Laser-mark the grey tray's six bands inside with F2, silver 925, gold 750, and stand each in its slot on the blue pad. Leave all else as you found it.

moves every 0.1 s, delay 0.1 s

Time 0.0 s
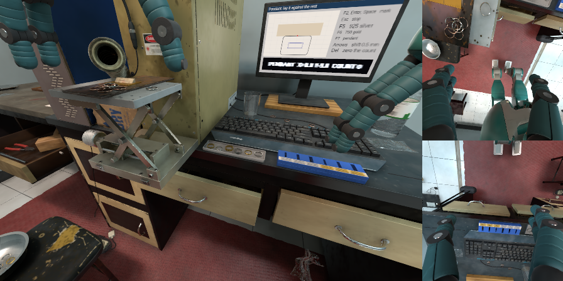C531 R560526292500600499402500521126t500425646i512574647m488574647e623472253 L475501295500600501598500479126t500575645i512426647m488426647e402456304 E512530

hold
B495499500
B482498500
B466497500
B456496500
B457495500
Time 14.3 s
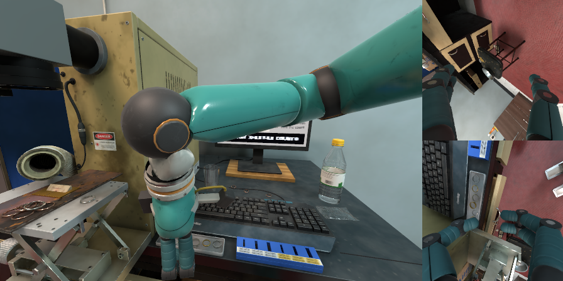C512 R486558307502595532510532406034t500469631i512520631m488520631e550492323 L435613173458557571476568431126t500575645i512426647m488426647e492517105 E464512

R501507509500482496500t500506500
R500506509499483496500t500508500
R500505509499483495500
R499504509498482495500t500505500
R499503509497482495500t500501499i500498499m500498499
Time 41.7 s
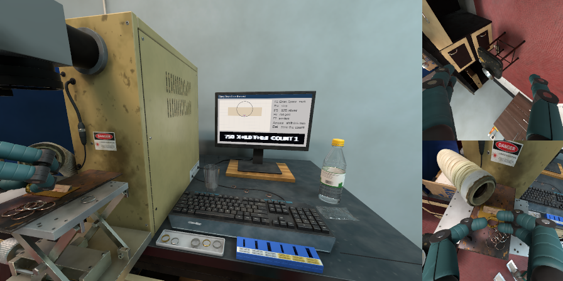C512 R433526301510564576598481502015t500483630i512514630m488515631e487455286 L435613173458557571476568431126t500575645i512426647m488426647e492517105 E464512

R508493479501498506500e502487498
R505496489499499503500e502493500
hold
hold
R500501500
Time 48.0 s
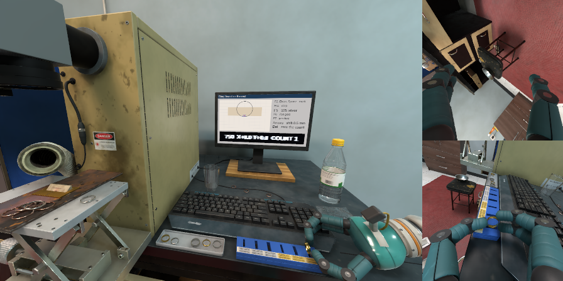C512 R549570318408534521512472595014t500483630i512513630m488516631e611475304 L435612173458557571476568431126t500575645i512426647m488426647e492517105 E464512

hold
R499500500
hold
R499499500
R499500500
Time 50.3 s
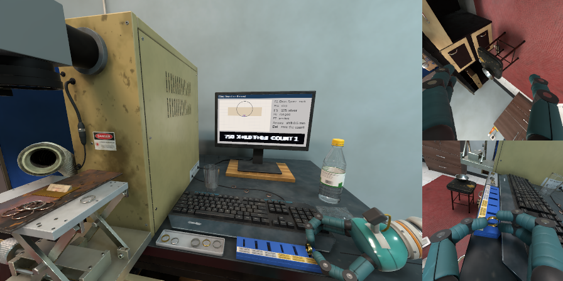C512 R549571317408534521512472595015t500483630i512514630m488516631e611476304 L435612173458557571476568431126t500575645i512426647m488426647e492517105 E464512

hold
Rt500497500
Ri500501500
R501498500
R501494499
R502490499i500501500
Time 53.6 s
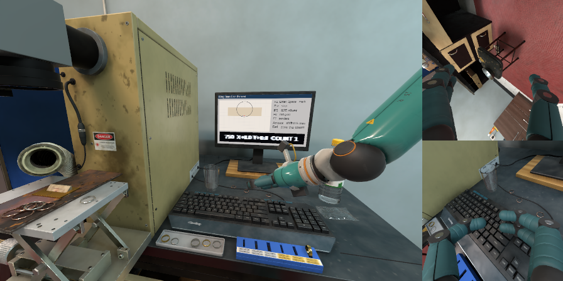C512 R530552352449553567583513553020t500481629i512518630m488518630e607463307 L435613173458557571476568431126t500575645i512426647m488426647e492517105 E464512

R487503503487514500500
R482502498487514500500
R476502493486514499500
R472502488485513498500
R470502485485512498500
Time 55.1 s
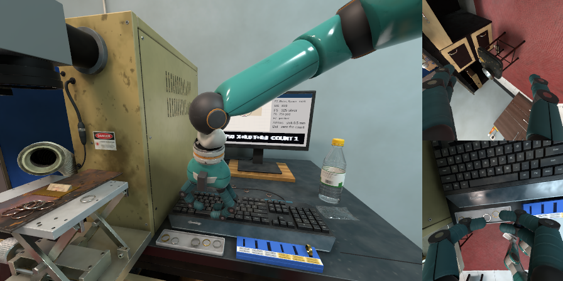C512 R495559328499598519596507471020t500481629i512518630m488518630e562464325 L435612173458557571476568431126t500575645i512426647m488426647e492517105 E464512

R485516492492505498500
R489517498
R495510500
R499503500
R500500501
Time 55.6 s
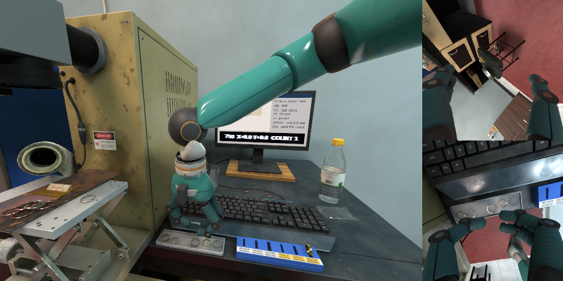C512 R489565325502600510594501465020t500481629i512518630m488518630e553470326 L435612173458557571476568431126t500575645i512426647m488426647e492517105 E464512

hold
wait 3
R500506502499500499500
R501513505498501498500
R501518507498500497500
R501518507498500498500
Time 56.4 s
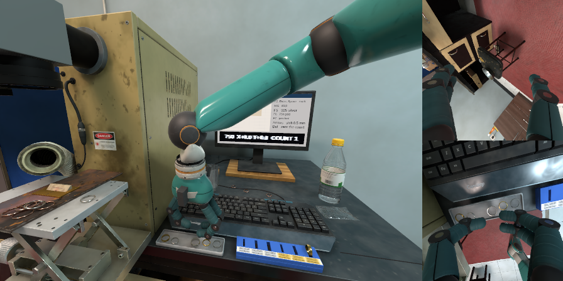C512 R489568326504600508593499464020t500481629i512518630m488518630e552472326 L435612173458557571476568431126t500575645i512426647m488426647e492517106 E464512

R501514504
R501510501499500499500
R500507501
R500506500
R500504500
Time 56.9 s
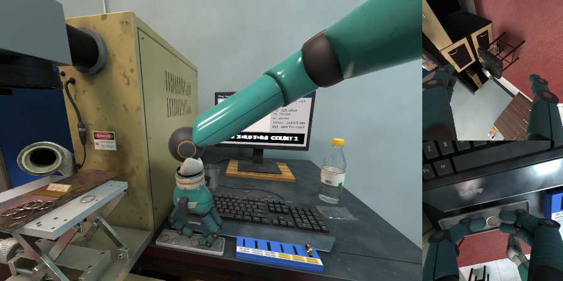C512 R490575328507600506593496464020t500481629i512518630m488518630e549477325 L435612173458557571476568431126t500575645i512426647m488426647e492517105 E464512

hold
hold
Rt500504500i500496500m500496500
Ri500495500m500495500
Rt500504500m500495500
Rt500500499i500500499m500499500
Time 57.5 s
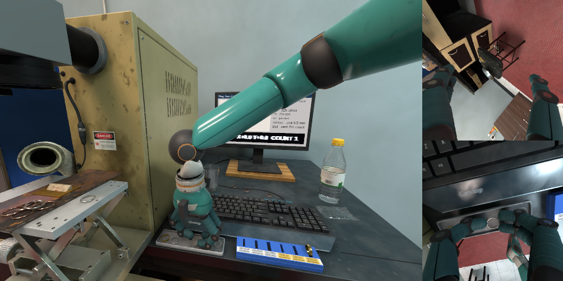C512 R490576328507600506593496464015t500483630i512515630m488516631e549478325 L435612173458557571476568431126t500575645i512426647m488426647e492517105 E464512

Rt500502498i500500499m500498498
Rt500503497i500499499m500497498
Rt500504498m500496498
R500498500i500498500
R500496500
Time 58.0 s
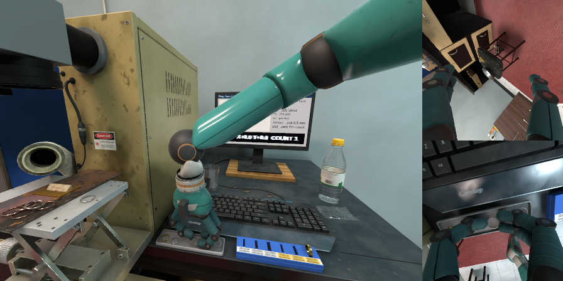C512 R490576328507600506593496464014t500484629i512513629m488516631e549478325 L435612173458557571476568431126t500575645i512426647m488426647e492517105 E464512

R500495500m500495498e500494500
R500495500i500499500e500493500
R500493501
R500492500
R500490500
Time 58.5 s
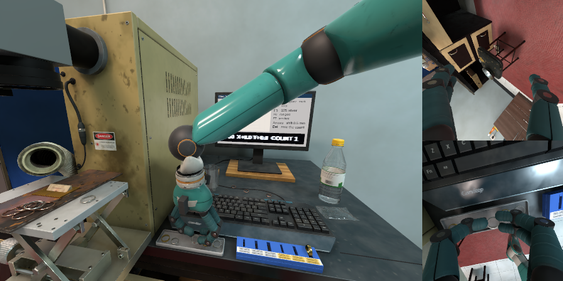C512 R490574328507600506593496464013t500484629i512512629m488516631e549475325 L435613173458557571476568431126t500575645i512426647m488426647e492517105 E464512

R500491500
hold
hold
hold
R500492496502498500500
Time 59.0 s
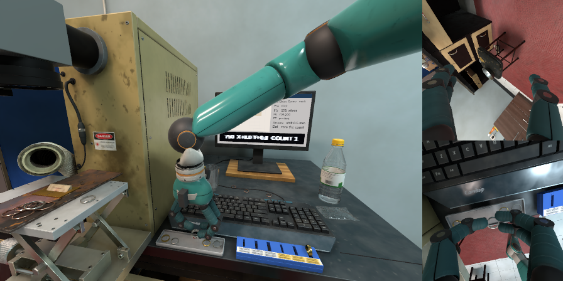C512 R490570328507600506593496464013t500484629i512512629m488516631e550474326 L435613173458557571476568431126t500575645i512426647m488426647e492517105 E464512

R500482491504495499500
R500470485506493498500
R499462481507491497500
R497457478509489497500
R494457476510489498500e489471496
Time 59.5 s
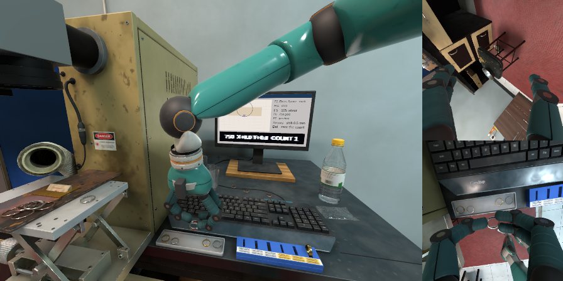C512 R489558322508599515597496474013t500484629i512512629m488516631e550466325 L435612173458557571476568431126t500575645i512426647m488426647e492517105 E464512

R488458474512491499500
R482461473513492500500t500503499m500494497
R475465473514493501500
R469469474515495502500
R464474475516496502500
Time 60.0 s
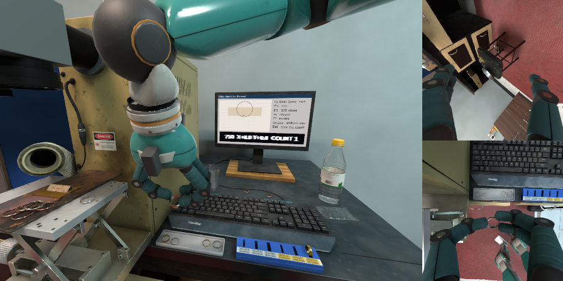C512 R481536309504592539600500491013t500484629i512512629m488516631e538452322 L435613173458557571476568431126t500575645i512426647m488426647e492517105 E464512

R461478477516496501500
R457483479515495499500
R455487481514496497500
R452492484514496495500
R451496487513496493500e451504457
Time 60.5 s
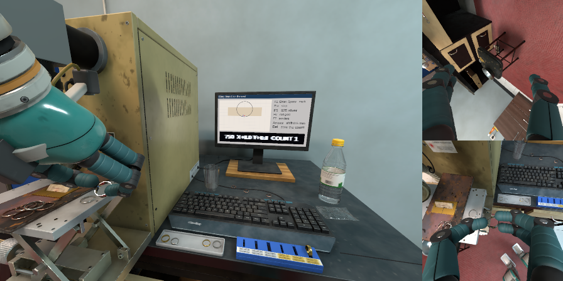C512 R459524297499577564600501500013t500484630i512512629m488516631e509448307 L435613173458557570476568431126t500575645i512426647m488426647e492517105 E464512

R453500491512497492500e457508456
R456502498511498492500
R467506512508499492500
R479509524504501491500
R489509528500500490500
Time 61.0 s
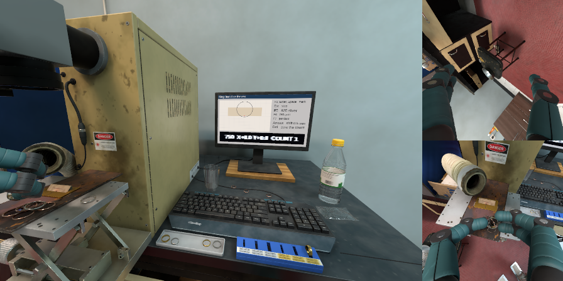C512 R436524294506562578599487503013t500484630i512512629m488516631e487454286 L435613173458557571476568431126t500575645i512426647m488426647e492517106 E464512

R496507524498497490500
R500505520497495491500
R502504517497495492500
R502502510498497495500
R500501503
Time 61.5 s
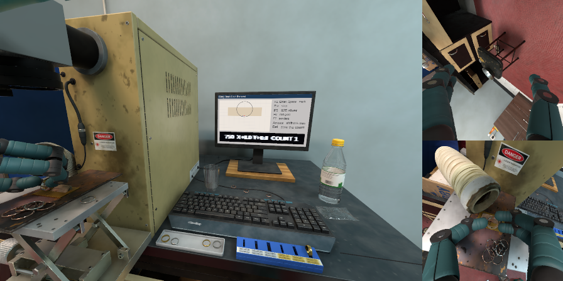C512 R433527307515561578595469507013t500484630i512512629m488516631e487458287 L435613173458557571476568431126t500575645i512426647m488426647e492517105 E464512

hold
hold
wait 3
R500500502
R500502505
R500503505
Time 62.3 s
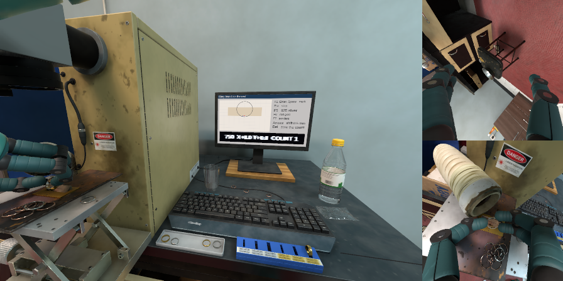C512 R433528309515561578594466509013t500484630i512512629m488516631e487459287 L435613173458557571476568431126t500575645i512426647m488426647e492517105 E464512

R500503503
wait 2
R500500500
hold
Rt500503499m500495498
Rt500501500m500498500
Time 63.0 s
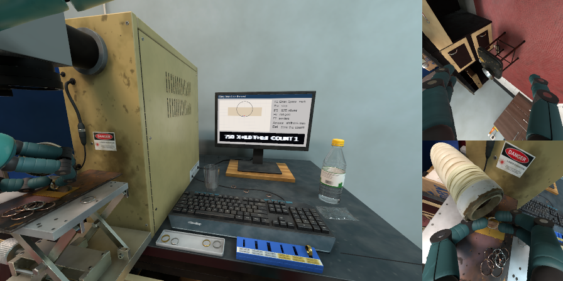C512 R433529310515561578594466509013t500484630i512512629m488516631e487459288 L435613173458557571476568431126t500575645i512426647m488426647e492517105 E464512

Rt500499500i500501500m500501500
Rt500498500i500502500m500503500
Rt500496500i500504500m500504500
Ri500506501m500503500
hold
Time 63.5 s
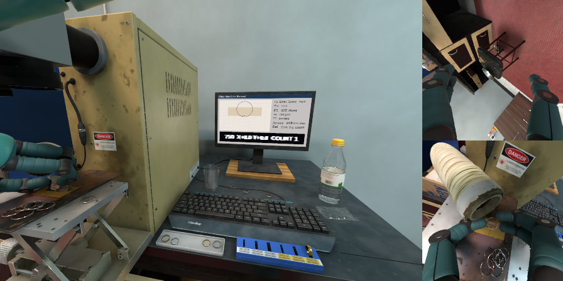C512 R433529310515561578594466509018t500481630i512514629m488519631e487459288 L435613173458557571476568431126t500575645i512426647m488426647e492517105 E464512

Ri500504501
hold
hold
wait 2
R500497494t500492499i500508500m500507499
R499495486499499500500t500486502i500517505m500516504
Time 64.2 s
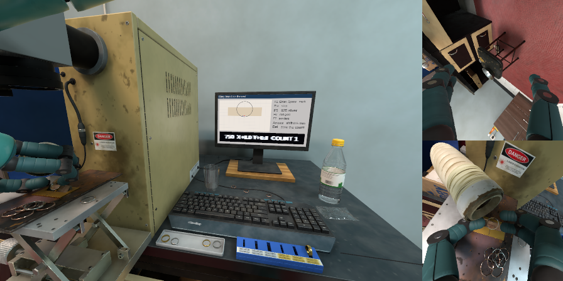C512 R433529310515561577594466508023t500479630i512519630m488520631e487459288 L435613173458557571476568431126t500575645i512426647m488426647e492517105 E464512

R502492478497495500500t500484509i500524516m500523516
R509490473495492501500t500482516i500518515m500518515
R522489472493492503500
R534491474492492505500i500502503e524474523
R545497486492498508500e530479528
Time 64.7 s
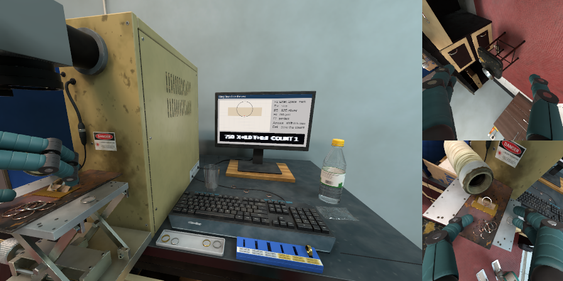C512 R439524297504568573593471522071t500456645i512544646m488544646e491452291 L435613173458557571476568431126t500575645i512426647m488426647e492517105 E464512

R550503499493504510500t500500499
R551506511494508511500
R549507520494510511500
R546508528493511511500
R540508534493511512500
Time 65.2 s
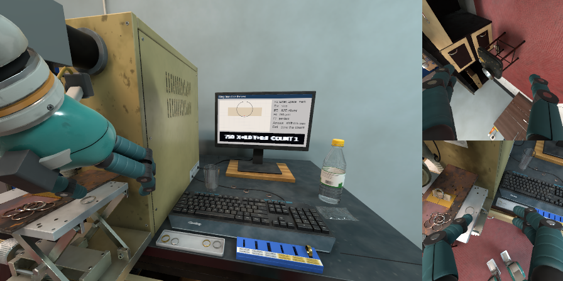C512 R463526299496575566598491517071t500455645i512544647m488544646e511446308 L435613173458557571476568431126t500575645i512426647m488426647e492517105 E464512

R535508540493511511500
R531508544493512511500
R527508546494512511500
R525508547495511511500
R523510548496511511500
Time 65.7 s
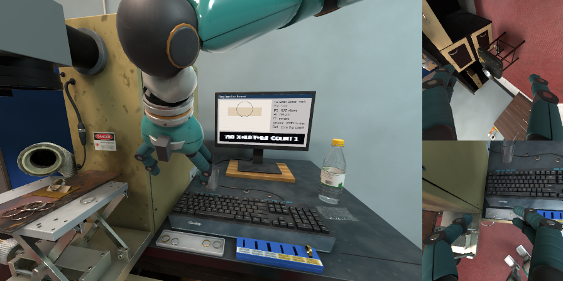C512 R483531323491582556598516493071t500455645i512544647m488543646e544448322 L435613173458557571476568431126t500575645i512426647m488426647e492517105 E464512

R521512548498511511500
R519514547500511511500
R518515547502511511500
R516517547504511511500
R514518547505511511500
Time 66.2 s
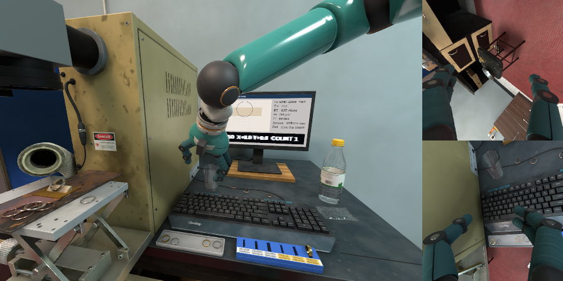C512 R493537347486581557590534474071t500455645i512544647m488543646e567455323 L435613173458557571476568431126t500575645i512426647m488426647e492517105 E464512

R513519547506511511500e507515501
R512519546506511510500
R509520537505509508500
R506521527504507506500
R503521514
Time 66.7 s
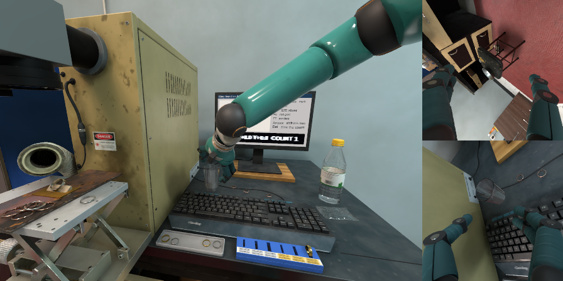C512 R500548372484573567575553461071t500455645i512544647m488543646e571464324 L435613173458557571476568431126t500575645i512426647m488426647e492517105 E464512

R501520505501501501500
R500512500
hold
hold
hold
hold
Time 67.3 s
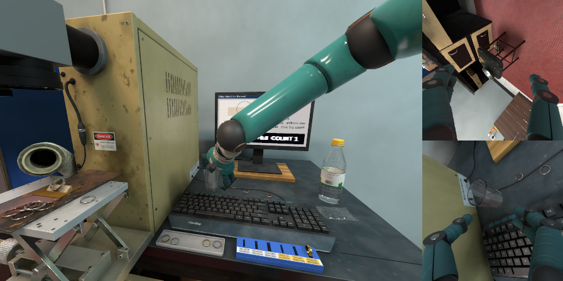C512 R501556376484571569573556460071t500455645i512544647m488543646e569469324 L435613173458557571476568431126t500575645i512426647m488426647e492517105 E464512

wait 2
R499506500
R499512500
R500514500
R500512500
R500508500
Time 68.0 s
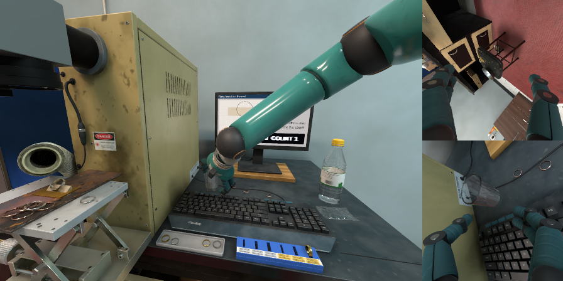C512 R500560376484571569573556460071t500455645i512544647m488543646e568472325 L435613173458557571476568431126t500575645i512426647m488426647e492517105 E464512

R500506500
hold
Rm500501500
R500496500
R498491500500501500500
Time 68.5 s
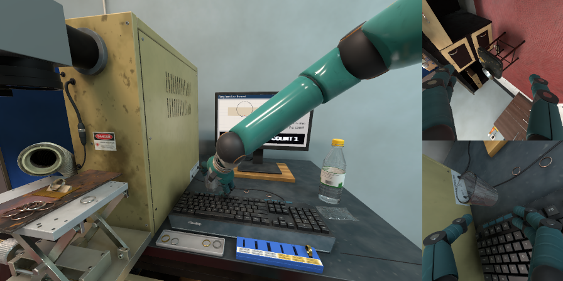C512 R500562376484571569573555460071t500455645i512544647m488543646e567474325 L435613173458557571476568431126t500575645i512426647m488426647e492517105 E464512

R492489503500504500500
R484491506500509500500
R477493507500513500500
R474495508500516500500
R477497508500516500500
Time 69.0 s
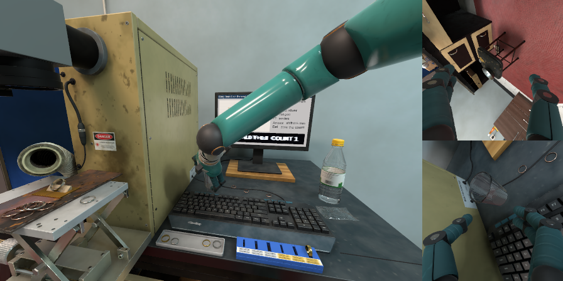C512 R494558378493571570567556451072t500455645i512544647m488544646e559473326 L435613173458557571476568431126t500575645i512426647m488426647e492517105 E464512

R481498506500513501500
R489500503500507500500
hold
R500500500
hold
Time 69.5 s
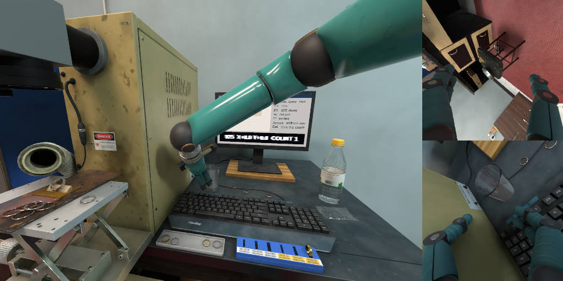C512 R486557381506571570557555439072t500455645i512544647m488544646e545477325 L435613173458557571476568431126t500575645i512426647m488426647e492517105 E464512

hold
R500504500
R500507500
R500510500
R500510500
R500508500
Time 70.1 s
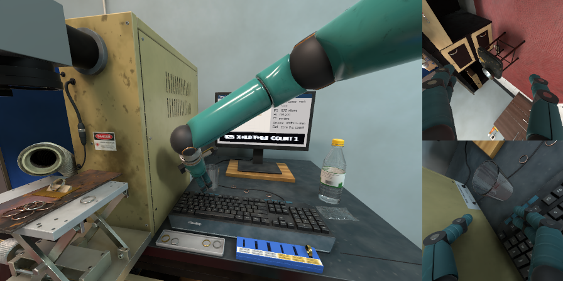C512 R486560381506571570557555439072t500455645i512544647m488544646e545478325 L435613173458557571476568431126t500575645i512426647m488426647e492517105 E464512

R500506500
hold
hold
R500495500
R500491500
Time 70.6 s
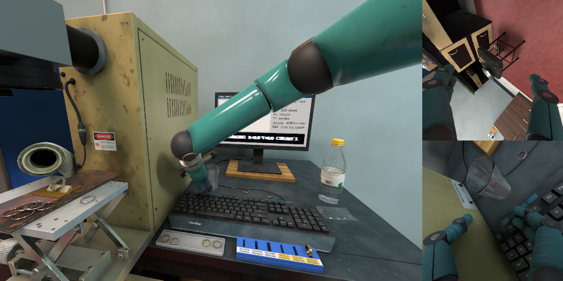C512 R486562381506571570557555439072t500455645i512544647m488544646e544480324 L435613173458557571476568431126t500575645i512426647m488426647e492517105 E464512

R500488500
R500488500
R500491500
hold
hold
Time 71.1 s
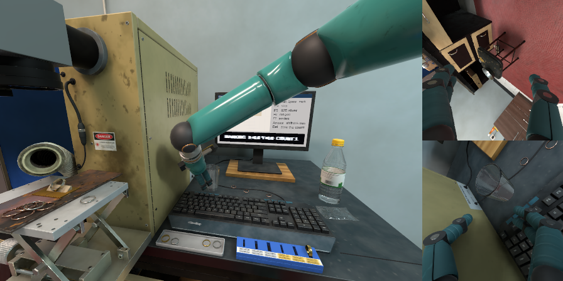C512 R486557381506571570557556439072t500455645i512544647m488544646e546477325 L435613173458557571476568431126t500575645i512426647m488426647e492517105 E464512

R500491500t500503495i500496494m500496494
R501480496t500508491i500488484m500488484
R506476482497495498500t500511486i500489485m500488486e516476502
R511478466494489496500t500511489i500490490m500489491
R514481455492486495500t500508493i500490497m500490497
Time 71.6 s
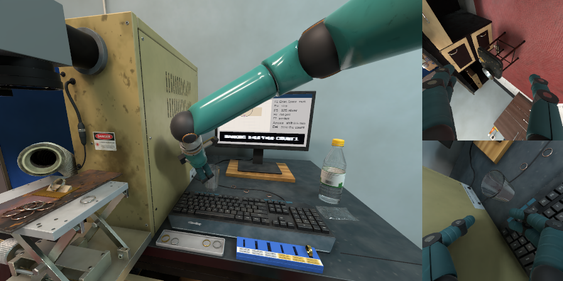C512 R487551379505571570558555440057t500461639i512534637m488535637e549471325 L435613173458557571476568431126t500575645i512426647m488426647e492517105 E464512

R513484451492485494500i500490499m500490499
R507484449493485493500t500503499i500494499m500494499
R499483450494485492500t500504500i500495500m500494500
R491482450496484492500t500508500m500497500
R485481450497485491500t500505500i500497500
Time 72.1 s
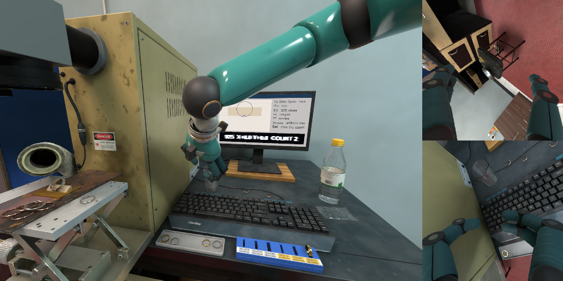C512 R492540350495580560580539454032t500472629i512522631m488522631e561459325 L435613173458557571476568431126t500575645i512426647m488426647e492517105 E464512

R479481452499486491500t500504500e472484498
R474481454501486491500t500499500m500499500
R471483456502487491500t500501499i500498499m500497499
R468485459503488490500t500502500i500500499m500499500
R464487461504489490500t500502499i500499499m500499499
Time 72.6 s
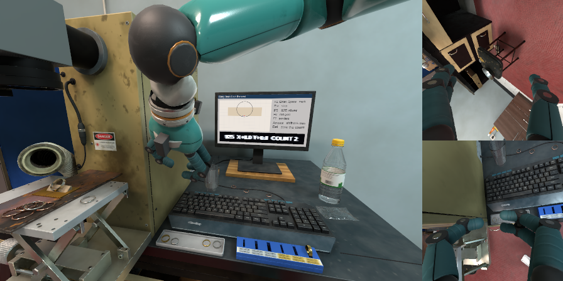C512 R482531327492581558594526476025t500477630i512519631m488519631e545452323 L435613173458557571476568431126t500575645i512426647m488426647e492517105 E464512

R461489463506491490500t500502500i500501500m500501500
R458492465508492490500
R456494467509493490500
R453495469509494490500
R452497472510495490500
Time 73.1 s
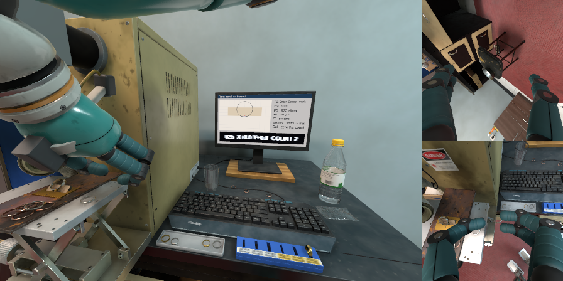C512 R461524306496576565600508496022t500480629i512519630m488519630e512450310 L435613173458557570476568431126t500575645i512426647m488426647e492517105 E464512

R453499477510496489500e450505452
R457502486508497489500e459501450
R467506505502499491500e476504468
R478508523497501492500
R491512529492502494500
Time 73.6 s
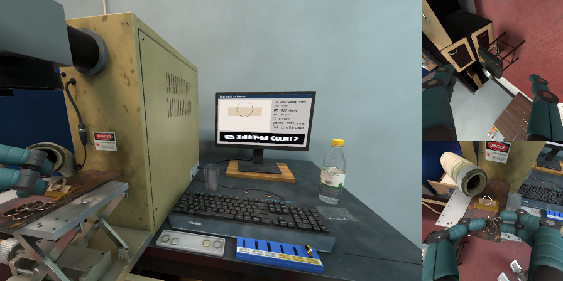C512 R435524296507564577599485503022t500480629i512519630m488519630e488453286 L434613173458557571476568431126t500575645i512426647m488426647e492517106 E464512

R498511526490501498500
R501508521490499500500
R502506516491498500500
R501503509494498500500
hold
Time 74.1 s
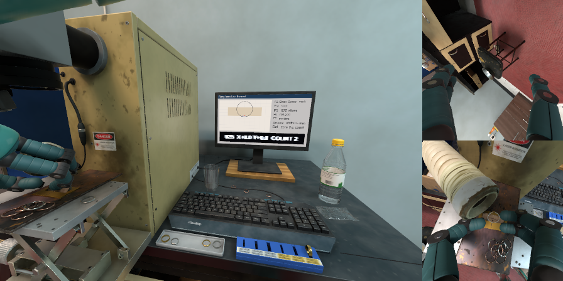C512 R433529309512575565598480505022t500480629i512519630m488519630e491457293 L435613173458557571476568431126t500575645i512426647m488426647e492517105 E464512

hold
hold
hold
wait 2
R501499502
R501498503
